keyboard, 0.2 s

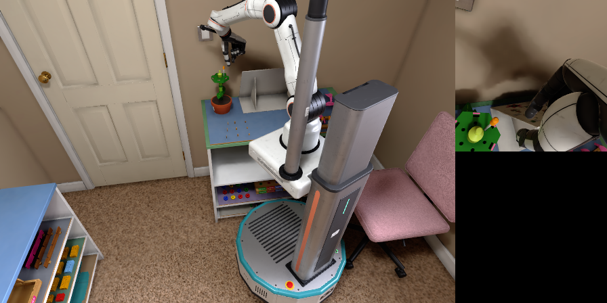R -4 676 1517, -1 100 2, 57 -1 82, 9, tips 21 45 177, 22 87 178, 8 63 103, -14 57 94, -30 55 84. Base. Camera 1766, -2 67 74, 100 4 0

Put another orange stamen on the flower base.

> d44 f7 s21 e7 middle 0 -1 1
